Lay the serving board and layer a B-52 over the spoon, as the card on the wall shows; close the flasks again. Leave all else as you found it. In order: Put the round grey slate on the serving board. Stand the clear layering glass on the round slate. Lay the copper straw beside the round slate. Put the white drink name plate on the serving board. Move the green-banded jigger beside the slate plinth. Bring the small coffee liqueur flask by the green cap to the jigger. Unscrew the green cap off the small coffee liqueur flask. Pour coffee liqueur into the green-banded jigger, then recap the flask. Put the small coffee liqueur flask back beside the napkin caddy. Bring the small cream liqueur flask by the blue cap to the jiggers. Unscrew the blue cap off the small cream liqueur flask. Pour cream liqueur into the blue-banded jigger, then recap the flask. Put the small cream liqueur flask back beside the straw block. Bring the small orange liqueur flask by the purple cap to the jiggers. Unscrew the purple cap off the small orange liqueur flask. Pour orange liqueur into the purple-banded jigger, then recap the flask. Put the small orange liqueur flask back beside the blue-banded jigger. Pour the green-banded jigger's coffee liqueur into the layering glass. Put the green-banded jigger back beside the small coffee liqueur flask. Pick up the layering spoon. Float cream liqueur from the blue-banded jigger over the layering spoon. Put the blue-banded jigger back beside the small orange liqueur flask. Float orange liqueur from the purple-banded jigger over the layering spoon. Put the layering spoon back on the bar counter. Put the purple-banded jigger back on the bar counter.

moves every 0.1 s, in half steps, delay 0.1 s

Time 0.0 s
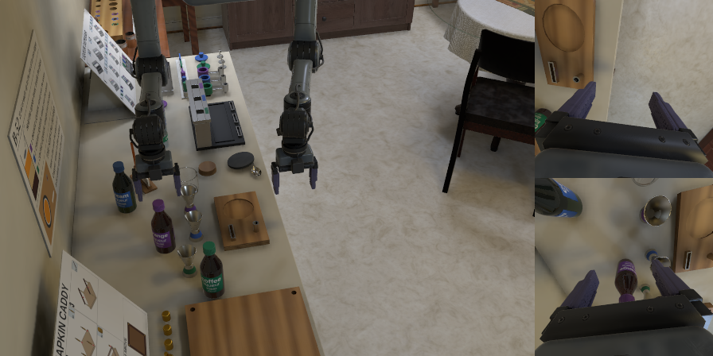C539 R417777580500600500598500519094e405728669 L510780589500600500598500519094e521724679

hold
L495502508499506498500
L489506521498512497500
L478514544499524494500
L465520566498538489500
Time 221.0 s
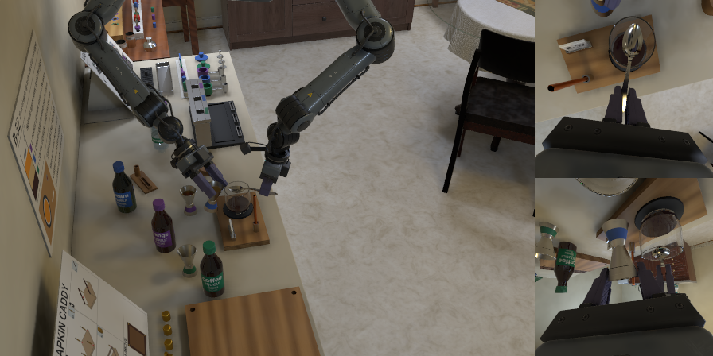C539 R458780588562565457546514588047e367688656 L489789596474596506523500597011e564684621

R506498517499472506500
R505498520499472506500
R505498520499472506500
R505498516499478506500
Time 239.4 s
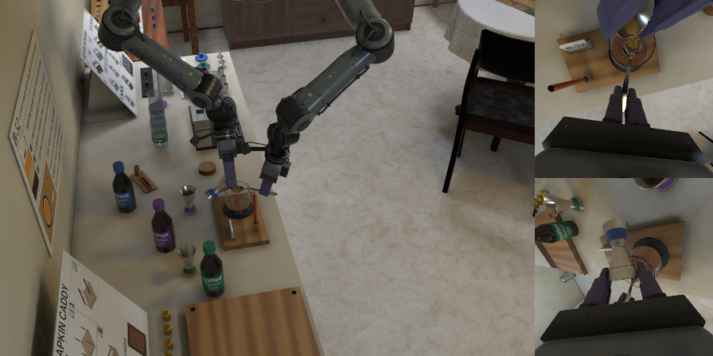C539 R466783597510585448488552584047e394680640 L489789596474596506523500597011e563684621

R500498500498500501500
R498500501499500503500
R500500500499500503500
hold
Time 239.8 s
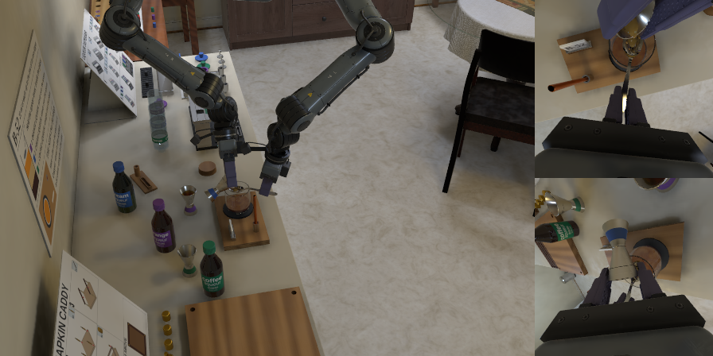C539 R466783597509585448487553584047e395680640 L489789596474596506523500597011e563684621

R500500500499500503500
R500500500498500504500
hold
R500500500499500503500
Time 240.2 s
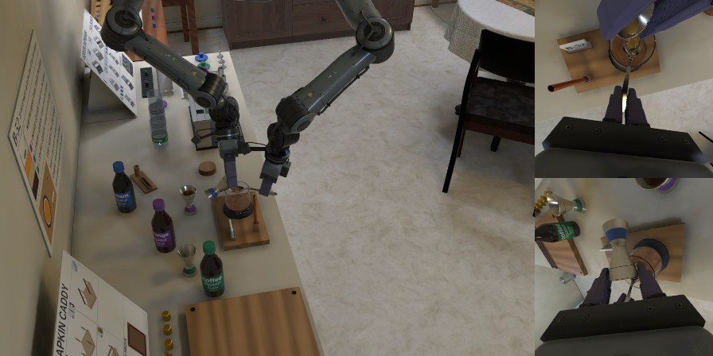C539 R466783597507584447486554583047e396680640 L489789596474596506523500597011e563684621

hold
R501500502498500501500
R500500500498500501500
R500500500499500503500
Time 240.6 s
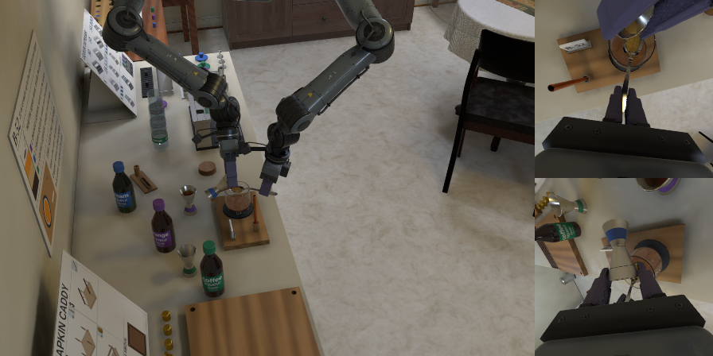C539 R466783597506584446486554583047e397680640 L489789596474596506523500597011e563684621

R500498500498500504500
hold
R501500502499500503500
R500500500499500503500
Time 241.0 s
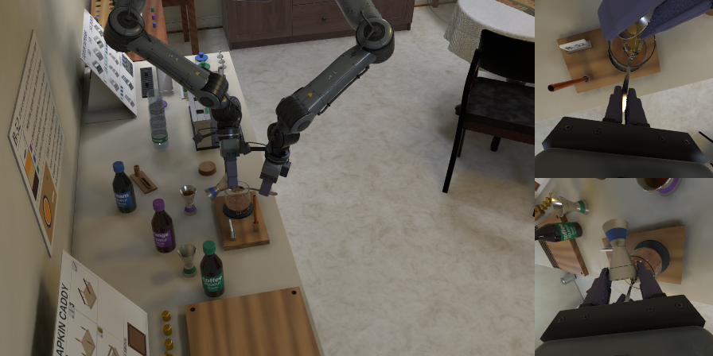C539 R466783597505584445484555582047e398681640 L489789596474596506523500597011e563684621

R500500500499500503500
R499500498498500504500
R500500500498500504500
R500500500
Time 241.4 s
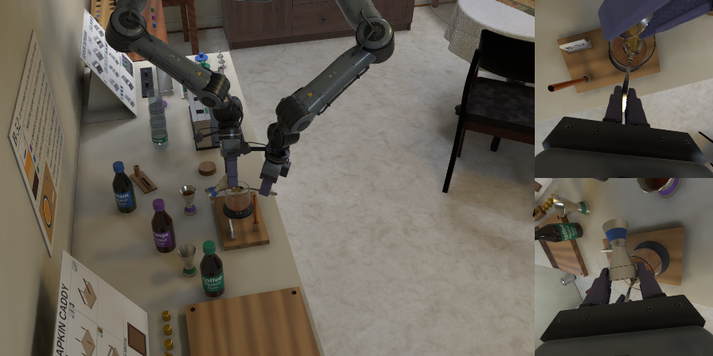C539 R466783597502583444483555582047e399681640 L489789596474596506523500597011e563684621

R500500500499500503500
R500498500498500504500
R503498501498500504500
R502500499498500504500
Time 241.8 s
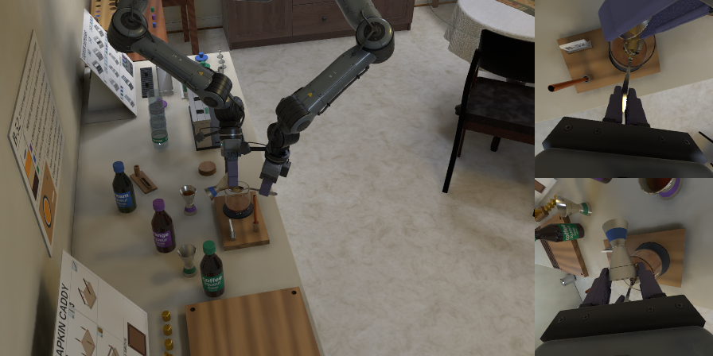C539 R466783597501582443482556581047e400682640 L489789596474596506523500597011e563684621

R500500500499500506500
R498500501499500506500
R500498500497500507500
R500498500495500508500
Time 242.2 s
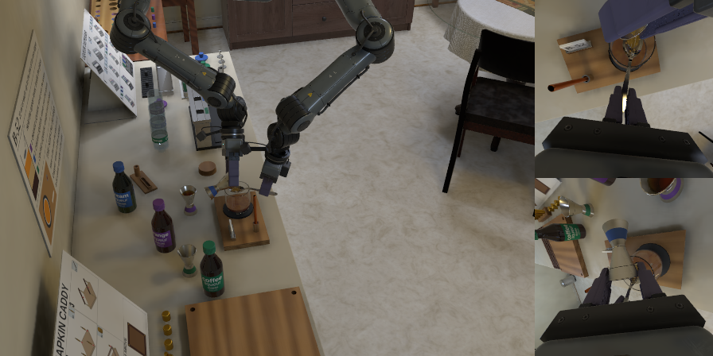C539 R466783597497582442480556580047e402683640 L489789596474596506523500597011e563684621

R503498501495500508500
R502498499496500509500
R500500500496502509500
R501500502496502509500
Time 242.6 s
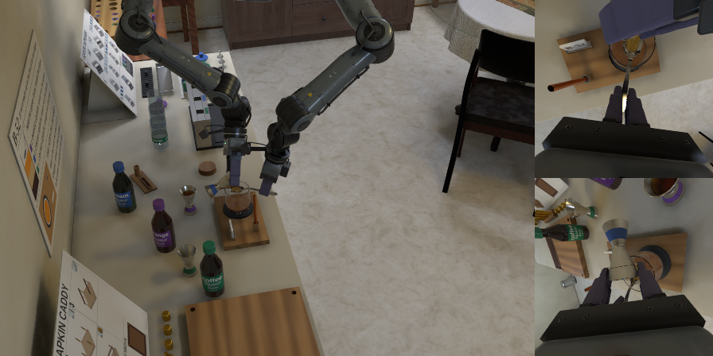C539 R466783597492579440476557578047e406684641 L489789596474596506523500597011e563684621

R501500502496500509500
R500498500494500509500
R500498500495500508500
R501498502496500509500
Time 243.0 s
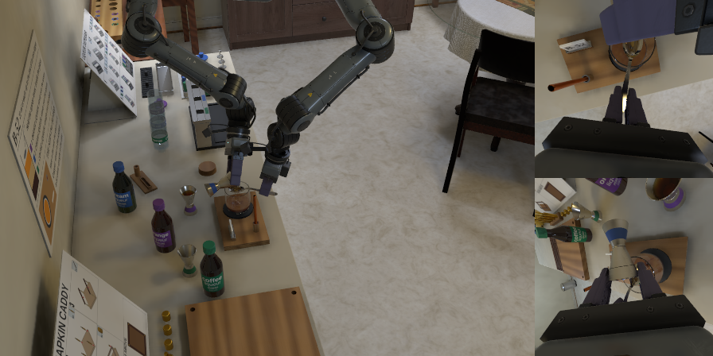C539 R466783597487576437472558576047e409686642 L489789596474596506523500597011e563684621

R502498499496500509500
R503500501496500509500
R500500500495500508500
R501498502495500508500
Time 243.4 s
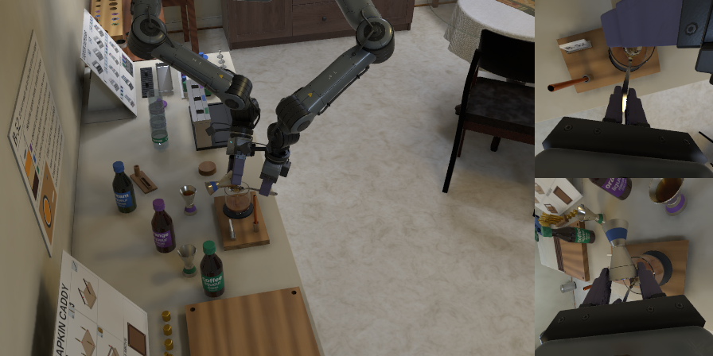C539 R467782597482574435468558575047e413688643 L489789596474596506523500597011e563684621

R500498500496500509500
R500500500496500509500
hold
R500500500
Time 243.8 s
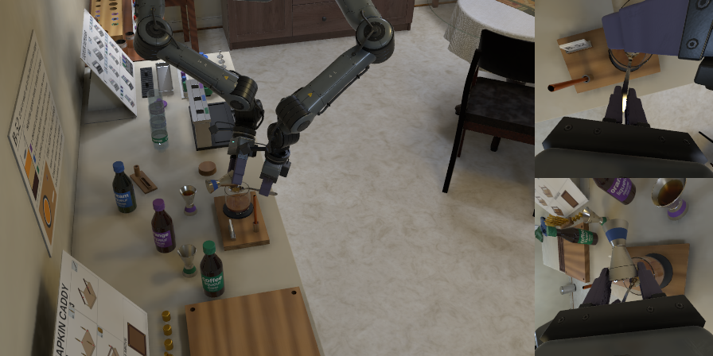C539 R467782598477570433465559573047e416690644 L489789596474596506523500597011e563684621

hold
hold
hold
hold
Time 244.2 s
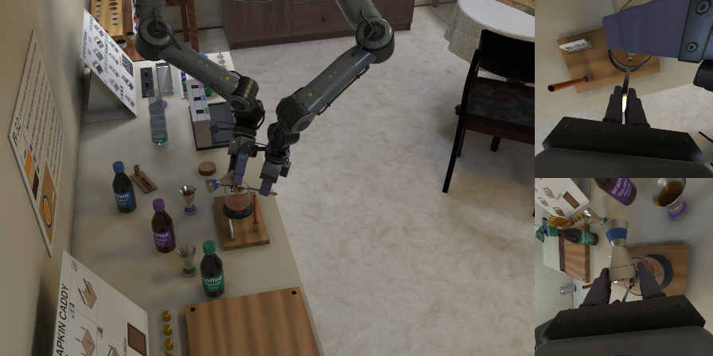C539 R467782598477570433465559573047e416690644 L489789596474596506523500597011e563684621

hold
hold
hold
hold
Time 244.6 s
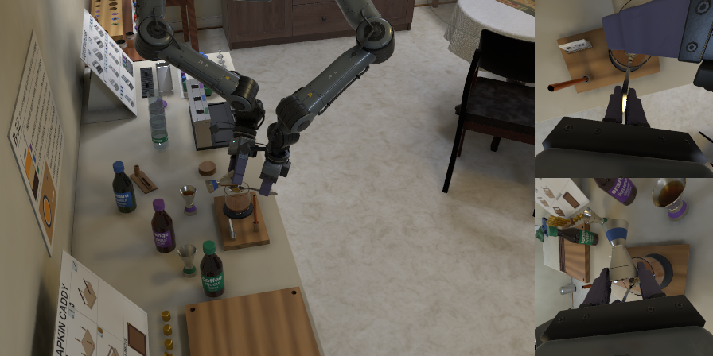C539 R467782597477570433465559573047e416690644 L489789596474596506523500597011e563684621

hold
R500500500501500494500
R498500501505500490500e484484489
R494500499510500482500
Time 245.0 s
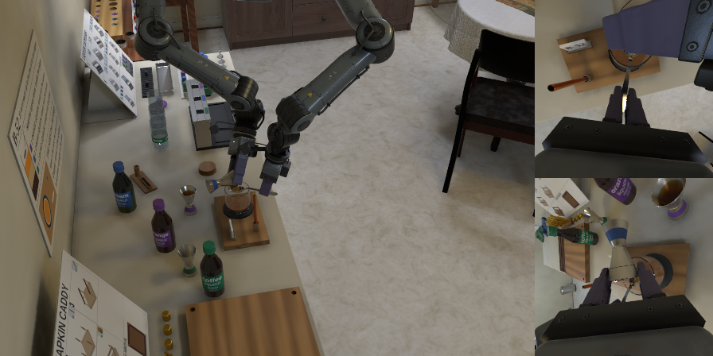C539 R467782598479572433467559574047e414689643 L489789596474596506523500597011e563684621

R498498497514500473500
R496498498515500467500
R497500499515500467500
R497498499515498467500
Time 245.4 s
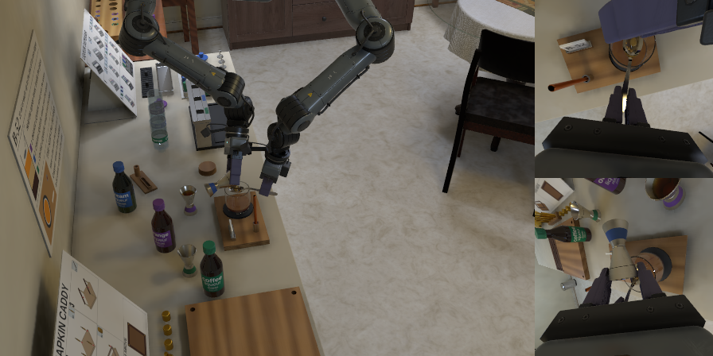C539 R466782597495581441479557580047e402682640 L489789596474596506523500597011e564684621

R499496498515498467500
R499494498515500467500
R500494500517500466500
R497494499517500466500e447488509
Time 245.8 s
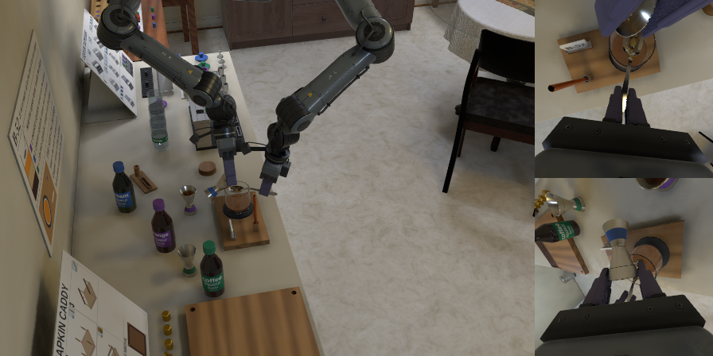C539 R466781597516586451492550586047e388678641 L489789596474596506523500597011e564684621

R496494498515500467500
R496492498515500467500
R493492497515500467500
R490492495515498467500
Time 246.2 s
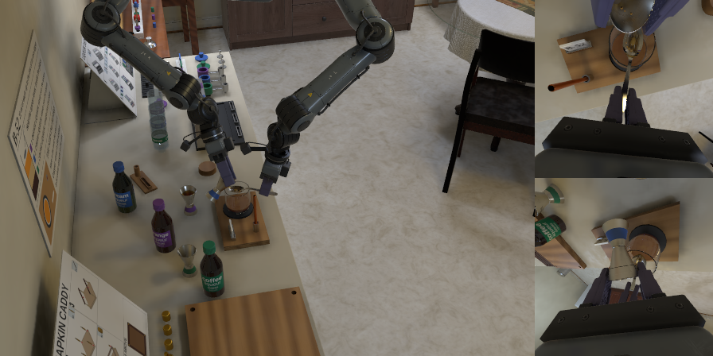C539 R465780597538584462504540592047e378678644 L489789596474596506523500597011e564684621

R487492494515500467500
R487492494515500467500
R489492493515502467500
R488494484510512475500
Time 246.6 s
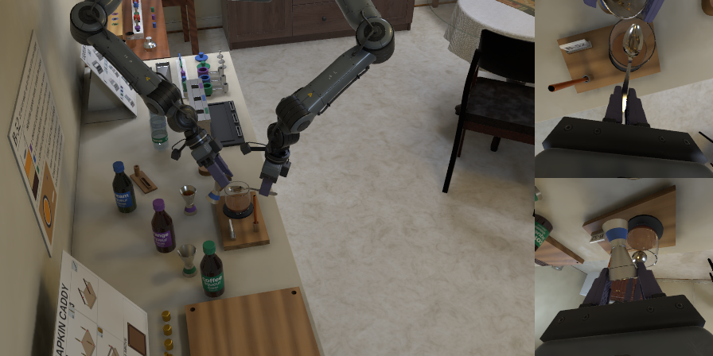C539 R462778595558576471512527596047e370680650 L489789596474596506523500597011e564684621

R486500478508526483500
R489502474504532488500e492518517
R489504474501534490500e493518516
R487504475502536492500
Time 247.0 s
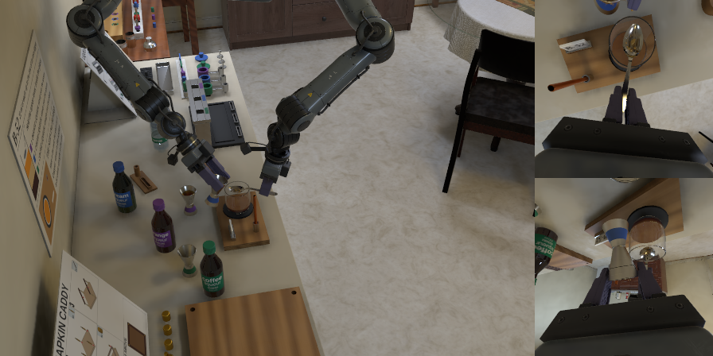C539 R460777590562570463533519592047e368685653 L489789596474596506523500597011e564684621

R487504480502536492500
R486502478501534490500
R485504479499534491500
R483504480499536491500
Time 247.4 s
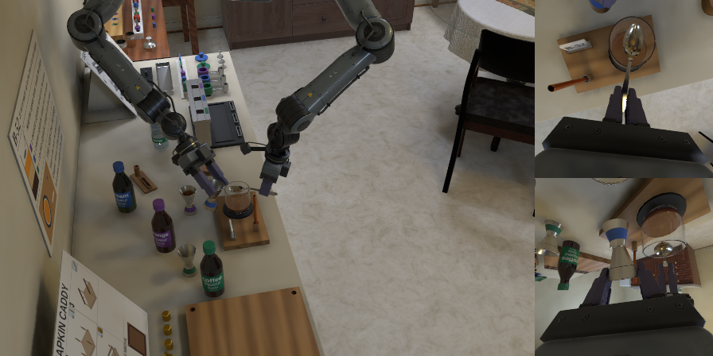C539 R457778585555566449558515580047e367691658 L489789596474596506523500597011e564684621

R484506482498536489500
R482508483496534490500
R481506484496534490500e509524515
R481508484496536490500
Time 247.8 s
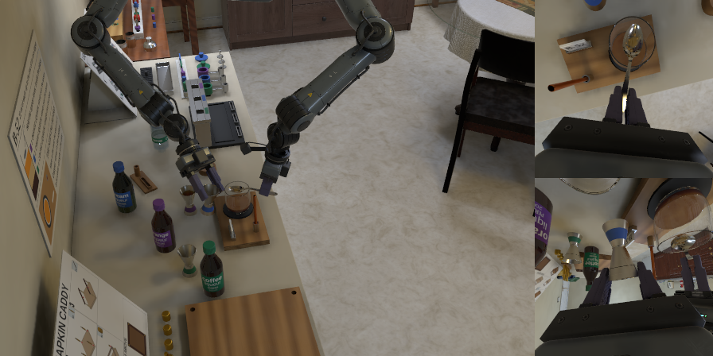C539 R453780581543562434578510561047e368697663 L489789596474596506523500597011e564684621

R480510482496536493500
R479512485496534493500
R476512484495534491500
R475514482495536491500
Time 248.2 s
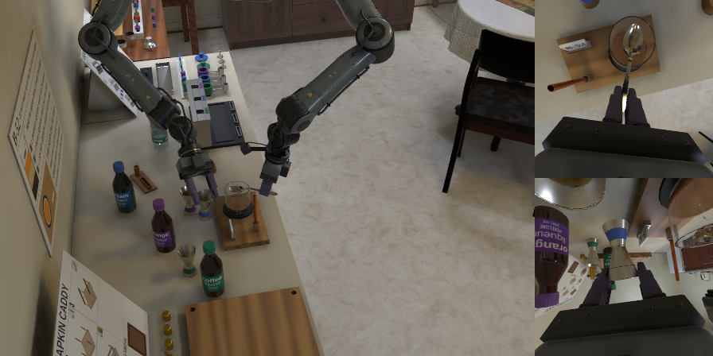C539 R448782577528557423592506538047e373703667 L489789596474596506523500597011e563684621

R475518482493536493500
R475518482491534494500e543526504
R472522482494534494500e545522501
R477528481495528496500
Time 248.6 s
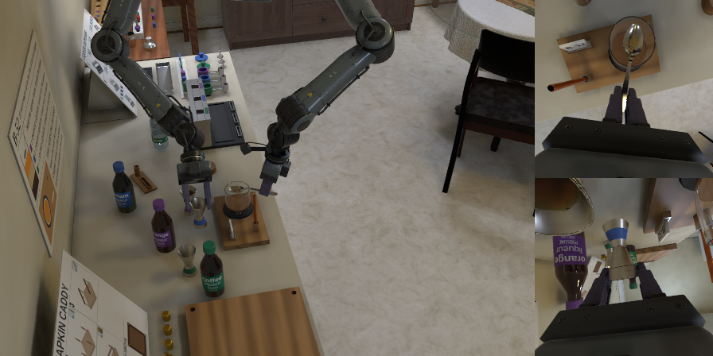C539 R442786573509552415599502512047e382709668 L489789596474596506523500597011e563684621

R483534487495522496500
R491532496
R497524499
R500512500
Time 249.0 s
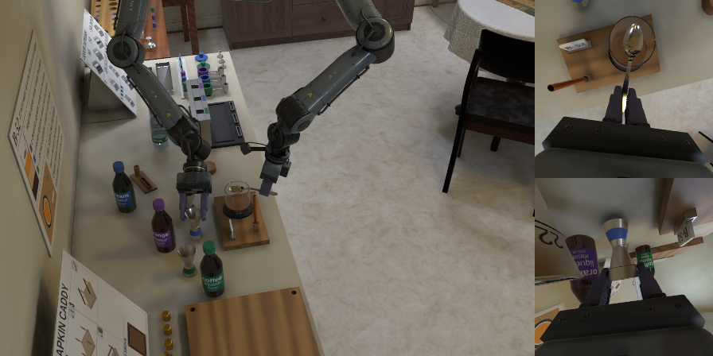C539 R439793571499550413600499498047e390713669 L489789596474596506523500597011e563684621

hold
hold
hold
hold
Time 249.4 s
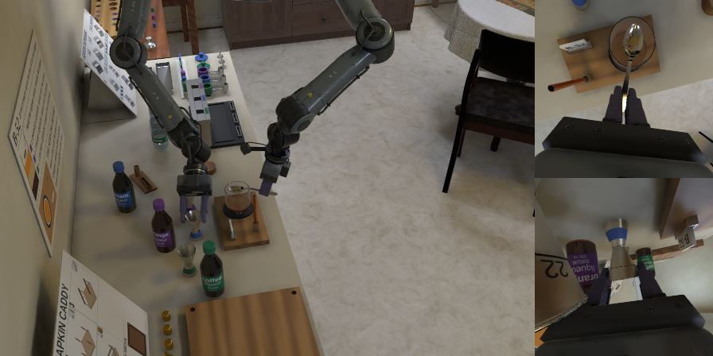C539 R439794571499550413600500499047e390713669 L489789596474596506523500597011e563684621

R500500500500500500527
hold
hold
hold
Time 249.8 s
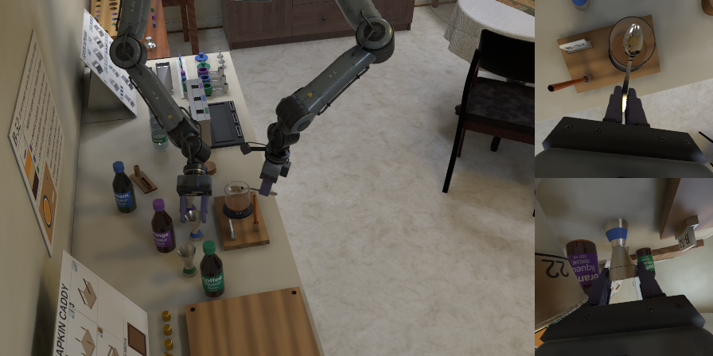C539 R439794571499550413600500499055e390713669 L489789596474596506523500597011e563684621

hold
hold
hold
hold
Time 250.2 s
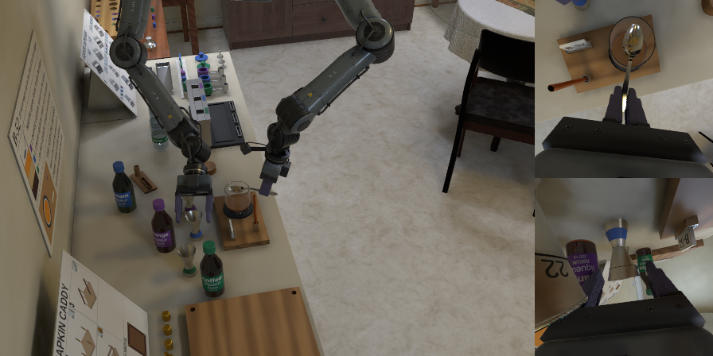C539 R439794571499550413600500499074e390713669 L489789596474596506523500597011e563684621

hold
R500492507
R499480517
R497466530
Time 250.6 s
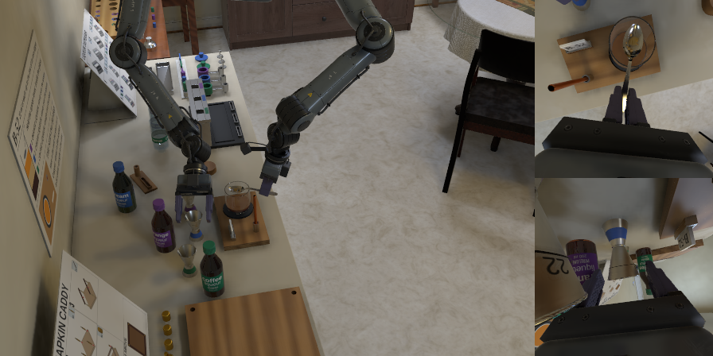C539 R439793572499550413600499499074e387713670 L489789596474596506523500597011e564684621

R500456542
R495462557506496501500e440482513
R488476568511490503500e429478518
R480488578515486502500e423476528
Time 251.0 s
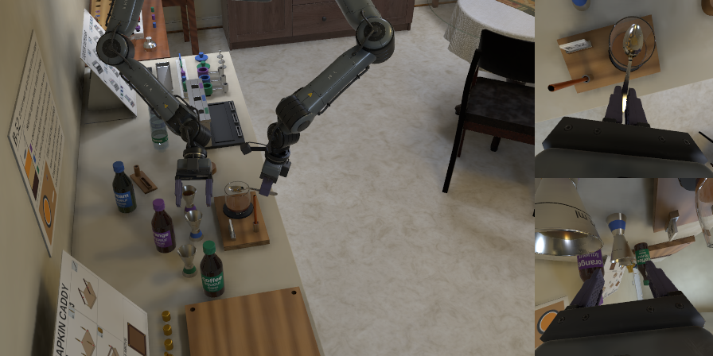C539 R438784583501553415600500501074e374710674 L489789596474596506523500597011e564684621

R478498586517482501500e423472535
R478498582517482501500e430470536
R479500574516484499500e438472533
R486500553512488500500
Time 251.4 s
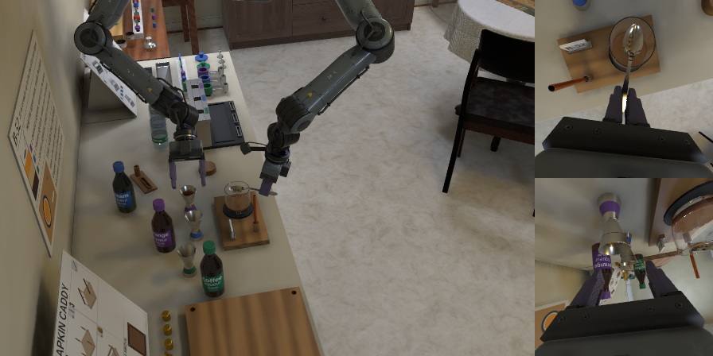C539 R433783602510563423599500514074e359704681 L489789596474596506523500597011e564684621

R491500531507492500500
R497500514
R498500504
hold
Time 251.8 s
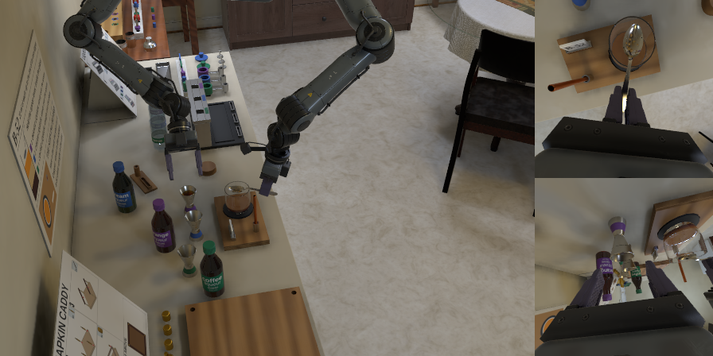C539 R431783608514567427598500519074e355702683 L489789596474596506523500597011e564684621

hold
hold
R502510492
R502522485
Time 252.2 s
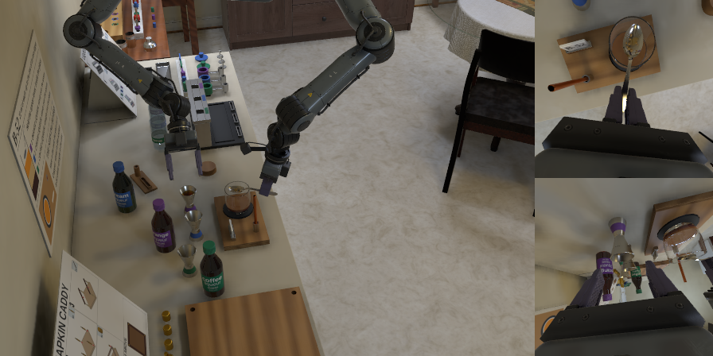C539 R432784608514567427598500519074e356702683 L489789596474596506523500597011e564684621

R505538474
R505548466
R506542471
R503528482
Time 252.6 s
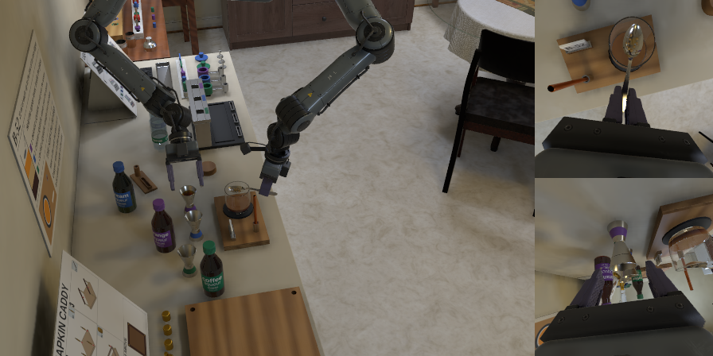C539 R433792602514567427598500518074e362706681 L489789596474597506523500597011e564684621

R499512491e508500490
hold
hold
R501502502500498500460
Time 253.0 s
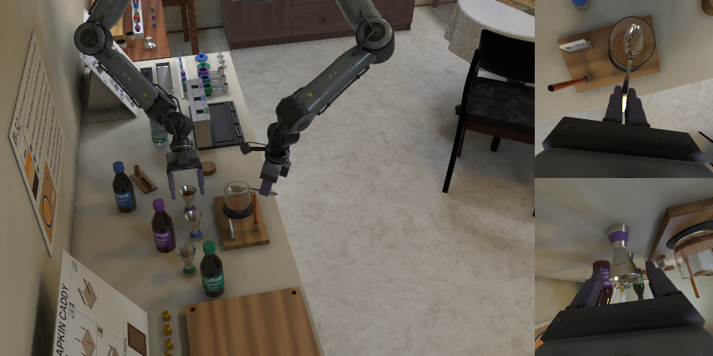C539 R433795600514567427598500518074e363706679 L489789596474596506523500597011e564684621

R501502502500498500460
R500500500500500500460
hold
hold
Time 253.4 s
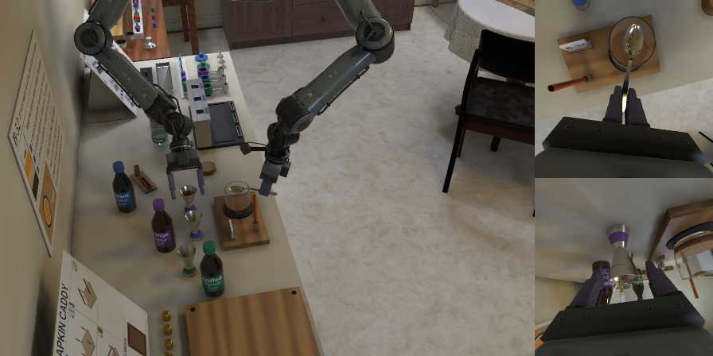C539 R433795600514567427598500519068e363706679 L489789596474596506523500597011e564684621

R500500500500500500469
hold
hold
hold
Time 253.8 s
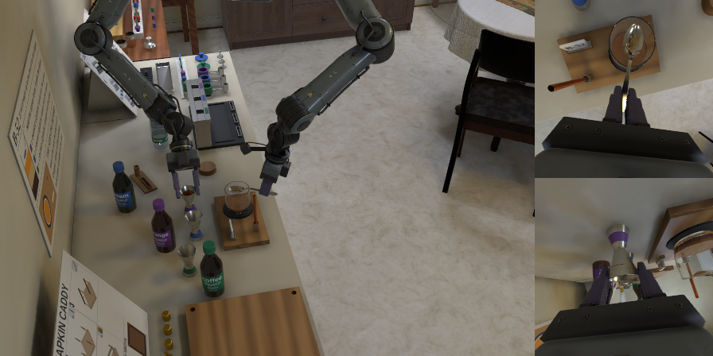C539 R433795600514567427598500519047e363706679 L489789596474596506523500597011e564684621

hold
hold
hold
R500486500
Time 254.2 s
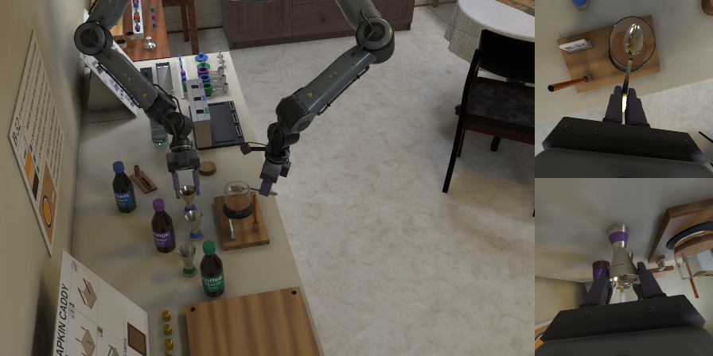C539 R433795600514567427598500519047e363706679 L489789596474596506523500597011e564684621

R502472499501498502500
R509470495502488503500
R520476490502478503500
R524482490502474503500
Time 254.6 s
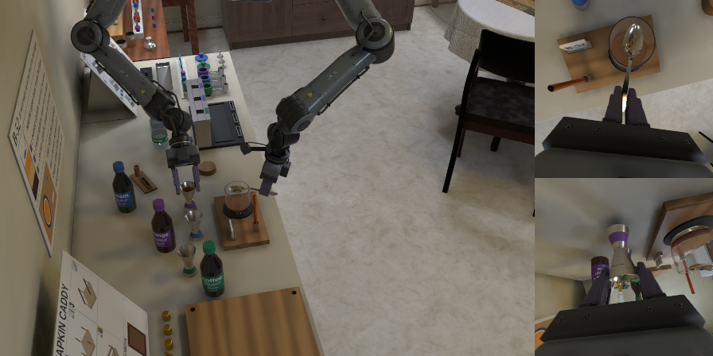C539 R434790599518568428597501525047e360703678 L489789596474596506523500597011e564684621

R523490491505472504500
R521492492505472504500e496476474
R521492492503472505500
R522492494501470506500
